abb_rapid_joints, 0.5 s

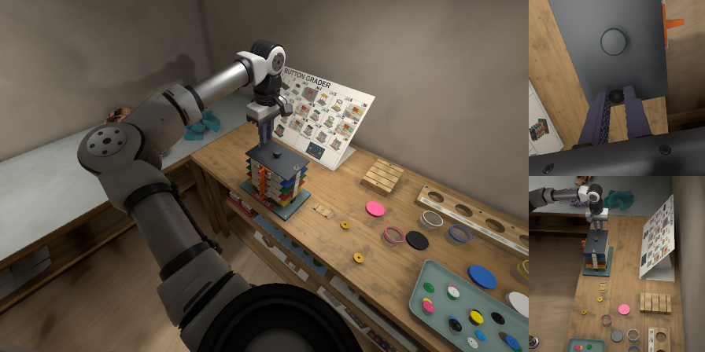R joints -58 103 80 93 77 99 86, 759 95 214, 1 1 -100, -84 55 0, 17. Torso joints 603. Base. Head 10 47. Camera 248 13 594, 67 11 -73, 17 -99 0
MoveAbsJ [-58.3,103.5,80.1,92.9,76.7,98.9,86.4], vmax, fine, tool0;
g_MoveTo 17.3;
Set_torso [602.6];
Set_base [0.0,0.0,0.0];
Set_head [9.7,47.1];

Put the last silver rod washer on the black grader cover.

MoveAbsJ [-59.9,102.5,80.9,92.0,77.9,98.4,89.1], vmax, fine, tool0;
g_MoveTo 12.5;
Set_head [9.8,47.0];
